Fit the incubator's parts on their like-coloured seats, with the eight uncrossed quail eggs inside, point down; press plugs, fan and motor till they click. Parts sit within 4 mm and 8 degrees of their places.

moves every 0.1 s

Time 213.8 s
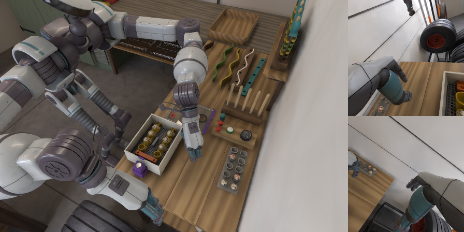C551 R471651293499600500590501455119t521486652i530630654m506630655e338629310 L517689350501600494470506595018t521469653i523415655m509445593e518637495

L549504472502500499500e492504469
L549506472502499499500e490506465
L549507471502499499500e487507461
L548510472e485509457
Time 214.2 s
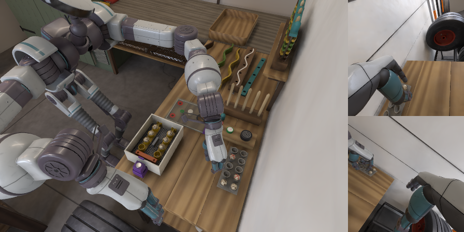C551 R471651293499600500590501455119t521486652i530630654m506630655e338629310 L537691338501600497469503595018t521469653i523415655m509445593e514639481

L542515474502500499500e481511459
L536518478502500499500e480510459
L523519485
L512516492501499499500
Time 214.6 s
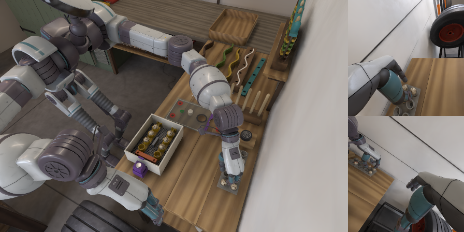C551 R471651293499600500590501455119t521486652i530630654m506630655e338629310 L550698331500600500470500595018t521469653i523415655m509445593e506643465

L504511497
L501506499
hold
hold
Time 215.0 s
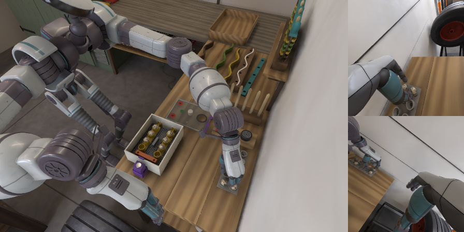C551 R471651293499600500590501455119t521486652i530630654m506630655e338629310 L550700330501600500469500595018t521469653i523415655m509445593e505645463

L500501500
hold
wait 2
L500509500499500499500
L500517500498500499500
